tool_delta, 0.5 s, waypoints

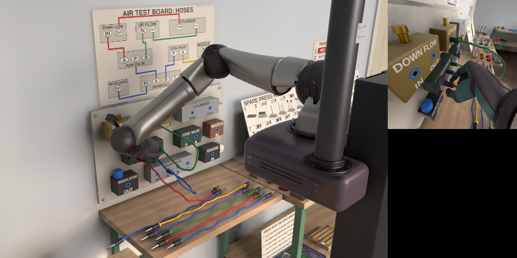R -178 555 1203, -30 81 51, 75 -14 65, 9, tips 15 30 124, 15 64 126, 7 44 72, -10 40 64, -21 39 57. Base. Camera 1604, 0 35 94, 100 0 0

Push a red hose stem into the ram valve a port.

R498501498500500500494t500504501i501494500m500500502r500500501l500500502 B500500500
